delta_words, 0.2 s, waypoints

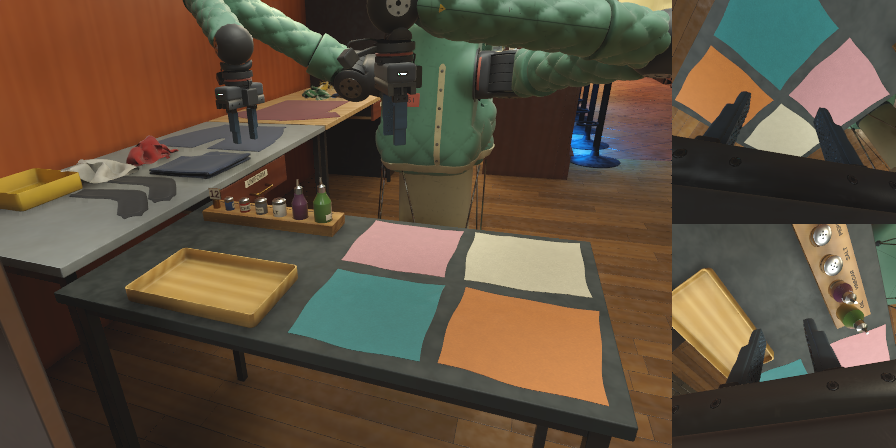R -233 239 1087, 0 100 0, 61 0 79, 42. L 96 183 800, 0 100 0, -12 0 99, 70. Base. Camera 525, -2 41 91, 100 5 0

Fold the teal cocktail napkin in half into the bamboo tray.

R right 0 tipaway 0 L right 18 down 28 near 24 cw 8 close 5 B500500500
